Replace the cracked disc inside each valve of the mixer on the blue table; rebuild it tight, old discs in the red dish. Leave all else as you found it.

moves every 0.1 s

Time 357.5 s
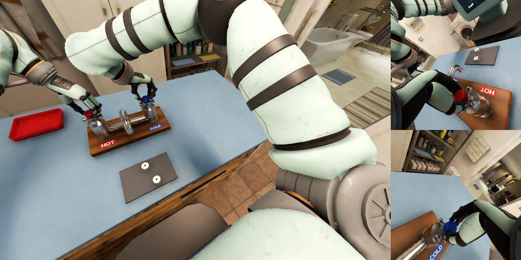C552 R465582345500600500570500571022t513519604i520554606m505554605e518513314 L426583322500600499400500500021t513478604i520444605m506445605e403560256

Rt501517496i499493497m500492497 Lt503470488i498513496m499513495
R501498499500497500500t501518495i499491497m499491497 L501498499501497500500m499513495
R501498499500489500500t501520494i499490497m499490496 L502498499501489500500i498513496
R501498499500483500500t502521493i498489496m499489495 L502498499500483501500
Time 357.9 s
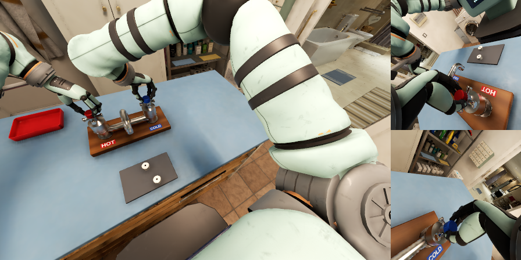C552 R465583345501600500562499578019t513522604i520554605m505553605e519513315 L426583322500600500401500489018t513476604i520445605m504446605e402561254

R501498499499480501500t502522493i498488496m500488495 L502498499500480500500
R502498498499479501500 L502498499500479500500e493512490
R501498498500479500500 L502498499500479500500
R501498499500480500500t502524491i498486495m499487494 L501498499500480500500
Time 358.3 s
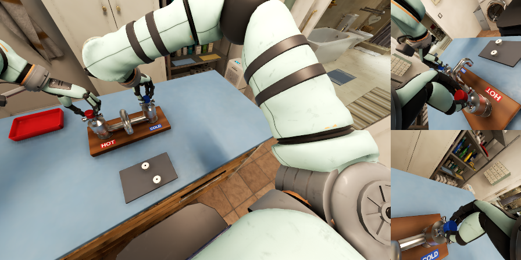C552 R465583345501600500534500594019t513522604i520554605m506553605e527513320 L426583322500600500409500458018t513476604i520445605m504446605e397566249

R501498498500482500500i498487496 L502498499500483500500
R501498498500487501500t501521493i499488496m499488495 L502498499500487500500
R502498498499494501500
Rt501522492i498487496m500487495
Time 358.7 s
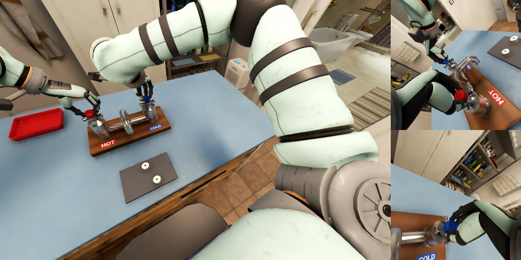C552 R465583344500600500519500598018t513522604i521554605m505553605e533515322 L426583322500600500417500444018t513476604i520446605m504446605e395567245

Rt501525491i497485495m500486494
Rt502527489m500485493
R501498499500492500500t501524491i498486495m499487494 L502498500500491501500t502475490i498511496m500511495
R501498498500474500500t501522492i498487495 L501498499500474501500t501477491i498510497m500510496
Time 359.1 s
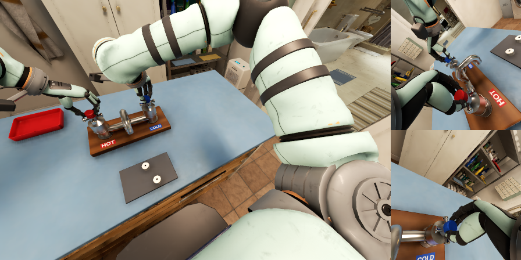C552 R465583345501600500508500600018t512523604i520554605m505553605e534515323 L426583322500600500424500435018t513476604i520445605m504446605e395567245

R501498498499458500500t501520493i498488496m499488495 L501498499500459500500t501478492i498509497m501508496e490504485
R502498498499449500500t502519494i498488496e545523516 L502498500500449500500t501479493m501508497
R502498498499445501500t502518494i498489496m501489495 L502498499500445500500t501480493i499508498
R502498498499443501500 L502498499500444500500m500508497e498485504
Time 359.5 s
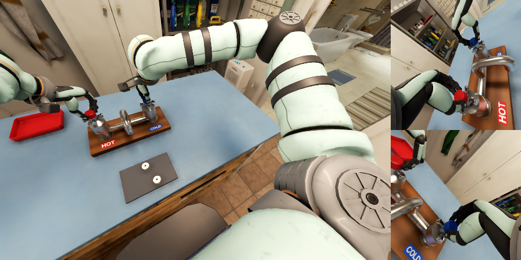C552 R465583345501600500436501577018t512523604i520554605m505554606e552525330 L426583322500600500491500400019t512477604i520446605m506445605e390566239

R502498498499443500500t501517495 L502498499500444500500t501480494
R502498498499443500500i498489497 L501498499500443500500t502481494i499507498
R502497499499444501500 L501498499500443500500
R502497499499444501500 L501498499499443501500
